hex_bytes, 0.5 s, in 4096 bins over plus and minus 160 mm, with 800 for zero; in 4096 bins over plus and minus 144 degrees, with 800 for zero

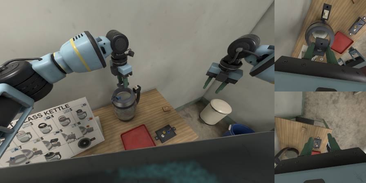R 381 340 351, 1 100 0, 79 -1 -62, 46. L -77 336 385, 0 100 0, 68 0 -74, 36. Base. Camera 641, 0 72 70, 100 0 0

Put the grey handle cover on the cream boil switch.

800800800800800800956800800800800800800FF699F4C47FF
